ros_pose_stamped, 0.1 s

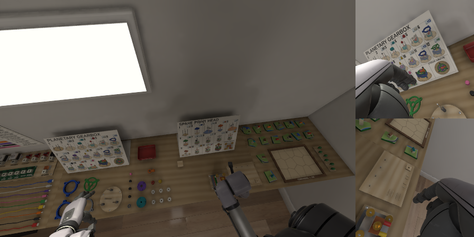R 139 -310 190, 14 24 -96, -52 -80 -28, 71, tips 15 -12 123, 26 105 125, 5 44 74, -11 40 66, -27 37 59. L 369 319 271, 0 0 -100, -100 0 0, 96, tips 15 12 123, 26 -105 124, 5 -106 125, -16 -106 122, -40 -102 103. Base. Head -28 58. Camera 221 -32 961, 47 -25 -85, -47 -88 0
right_pose: {position: {x: 0.1394, y: -0.3103, z: 0.1900}, orientation: {x: -0.949, y: 0.281, z: -0.031, w: 0.137}}
right_gripper: {position: 0.0711}
right_thumb: {thumb_x: 0.0152, thumb_y: -0.0118, thumb_z: 0.1231}
right_index: {index_x: 0.0259, index_y: 0.1050, index_z: 0.1246}
right_middle: {middle_x: 0.0050, middle_y: 0.0438, middle_z: 0.0739}
right_ring: {ring_x: -0.0113, ring_y: 0.0399, ring_z: 0.0662}
right_little: {little_x: -0.0270, little_y: 0.0374, little_z: 0.0593}
left_pose: {position: {x: 0.3693, y: 0.3195, z: 0.2707}, orientation: {x: -0.707, y: 0.707, z: 0.000, w: 0.000}}
left_gripper: {position: 0.0960}
left_thumb: {thumb_x: 0.0150, thumb_y: 0.0120, thumb_z: 0.1231}
left_index: {index_x: 0.0259, index_y: -0.1054, index_z: 0.1244}
left_middle: {middle_x: 0.0050, middle_y: -0.1062, middle_z: 0.1253}
left_ring: {ring_x: -0.0161, ring_y: -0.1063, ring_z: 0.1217}
left_little: {little_x: -0.0397, little_y: -0.1020, little_z: 0.1032}
base: {forward: 0.0000, left: 0.0000, turn_left: 0.000}
head: {pan: -0.488, tilt: 1.013}

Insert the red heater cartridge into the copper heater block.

finished: true
